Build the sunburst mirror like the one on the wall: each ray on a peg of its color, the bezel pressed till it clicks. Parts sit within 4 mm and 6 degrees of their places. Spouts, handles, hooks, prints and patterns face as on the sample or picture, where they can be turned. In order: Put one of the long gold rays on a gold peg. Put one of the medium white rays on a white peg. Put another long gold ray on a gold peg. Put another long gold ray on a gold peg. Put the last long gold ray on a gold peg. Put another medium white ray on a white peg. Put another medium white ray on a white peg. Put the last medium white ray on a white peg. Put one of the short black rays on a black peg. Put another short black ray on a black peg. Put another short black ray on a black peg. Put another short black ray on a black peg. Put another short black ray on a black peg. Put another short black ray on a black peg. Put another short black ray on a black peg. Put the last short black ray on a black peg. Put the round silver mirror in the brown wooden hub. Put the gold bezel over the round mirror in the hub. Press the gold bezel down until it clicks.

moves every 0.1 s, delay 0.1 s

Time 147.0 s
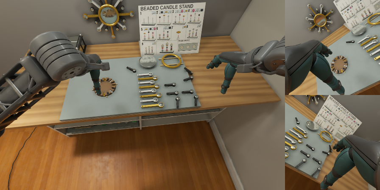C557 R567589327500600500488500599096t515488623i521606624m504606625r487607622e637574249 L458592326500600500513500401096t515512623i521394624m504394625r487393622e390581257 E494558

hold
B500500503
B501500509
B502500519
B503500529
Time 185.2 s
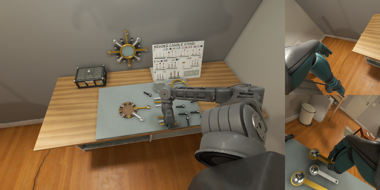C554 R541689332500600500514500401006t515535624i524556626m507556625r490541559e608607323 L398594240500600501593500463096t515512623i521394624m504394625r487393622e424583147 E432554

R474491503498519499500
R464492504498526499500r500501499
R454494505497532499500e487518501
R449495506496535499500
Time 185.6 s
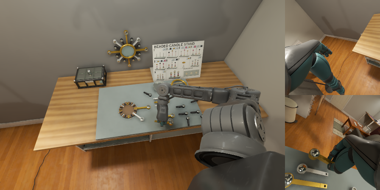C554 R530685333501600497485498401006t515535624i524556626m507556625r490542557e605610322 L398594240500600500593500463096t515512623i521394624m504394625r487393622e424583147 E432554

R448497506496537500500
R448498505496538501500
R448500505496538501500
R447501506496537501500
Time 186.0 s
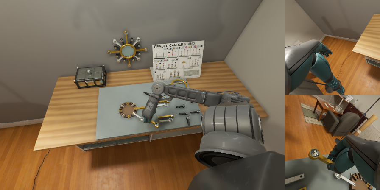C555 R513688337498600492438493422006t515535624i524556626m507556625r490542556e603622322 L401597242500600500593500462096t515512623i521394624m504394625r487393622e427586149 E432554

R448503506497537502500
R449505504497537503500
R455507503498534503500
R461508503499528503500
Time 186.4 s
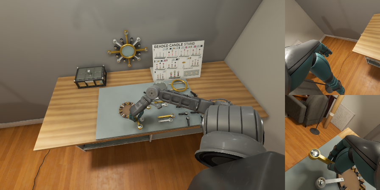C555 R492689339492599489408488463006t515535624i524556626m507556625r490542556e597632318 L401597242500600500593500462096t515512623i521394624m504394625r487393622e427586149 E432554

R472509503500520502500
R482509501500513501500
R492506500
R498503500500502501500
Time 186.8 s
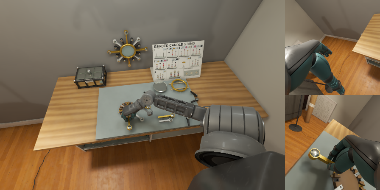C555 R481693340487599491402486488006t515535624i524556626m507556625r490542556e592638313 L401597242500600500593500462096t515512623i521394624m504394625r487393622e427586149 E432554

hold
hold
hold
R501505501498500502500
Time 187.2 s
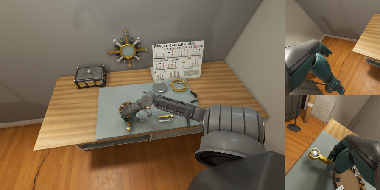C555 R481693340486599491402485489006t515535624i524556626m507556625r490542556e591639312 L401597242500600500593500462096t515512623i521394624m504394625r487393622e427586149 E432554

R502511501497500503500
R502512500497500503500
R500508500499500501500
R501504500
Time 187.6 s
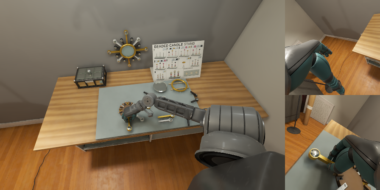C555 R482697340483598488402482489006t515535624i524556626m507556625r490542556e591640311 L401597242500600500593500462096t515512623i521394624m504394625r487393622e427586149 E432554

R502502501
R502503500502500496500
R499504499503500493500
R496505499506500491500
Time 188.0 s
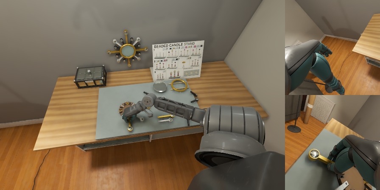C555 R482698340487599490402485489006t515535624i524556626m507557625r490542556e591640311 L401597242500600500593500462096t515512623i521394624m504394625r487393622e427586149 E432554

R497506499507500492500t500506499i500497499m499497500r500501499
R498504498505500495500t500502500i500499500m500499500r500501500
Rt500499500i500501500m500501500r500499500
R500501500t500497500i500503500m501504500r500499501
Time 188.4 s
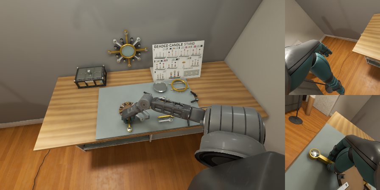C555 R482700340495600497401495489007t515534624i524556626m506557625r490543556e589640313 L401597242500600500593500462096t515512623i521394624m504394625r487393622e427586149 E432554

Ri500503500
Rt500498500m500503500
hold
Rt500498500
hold
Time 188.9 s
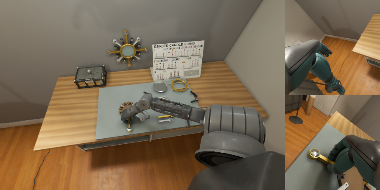C555 R482700340495600497401495489013t515532624i524560626m507561625r490542557e589640313 L401597242500600500593500462096t515512623i521394624m504394625r487393622e427586149 E432554

Rt500498500
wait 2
R500494500
R501488499
R500482500t500501500i500503500m500501500r500499502
R501481501r500499505
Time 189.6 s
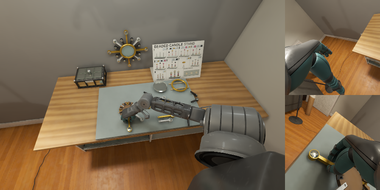C555 R482698340495600497401495489015t515530624i524560626m507561625r490542557e589639313 L401597242500600500593500462096t515512623i521394624m504394625r487393622e427586149 E432554

R505484504500504499500r500499505
R513491508500509499500r500499506
R523495515500518499500
R532497523500525500500r500500503
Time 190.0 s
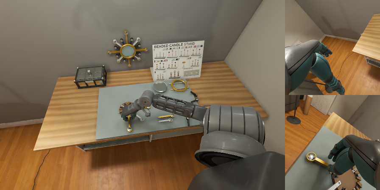C555 R484692342496600497400496494016t515532624i524562626m507562625r490541563e592638313 L401597242500600501593500462096t515512623i521394624m504394625r487393622e427586149 E432554

R540498529500531499500
R544498531500535499500r500500501
R546499532501536498500e508509452
R546500533501537498500
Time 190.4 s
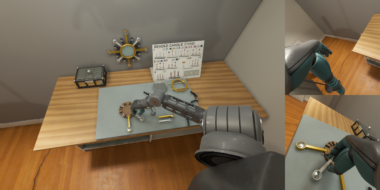C555 R499690352496600499406497534016t515532624i524562626m507562625r490541566e600638300 L401597242500600501593500462096t515512623i521394624m504394625r487393622e427586149 E432554

R546502533500537498500
R546502533500537499500e494508472
R546504533500536498500e501500488
R545505533500536498500e502499497
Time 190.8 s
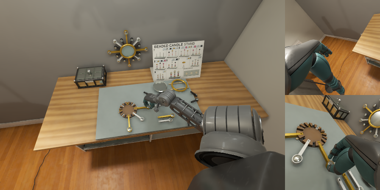C555 R518691365498600500435498576016t515532624i524562626m507562625r490540566e600642284 L401597242500600500593500462096t515512623i521394624m504394625r487393622e427587149 E432554

R540505530499532499500e501499503
R533506524499527499500e497502502
R524506518500520499500e493504501
R515506511500513499500
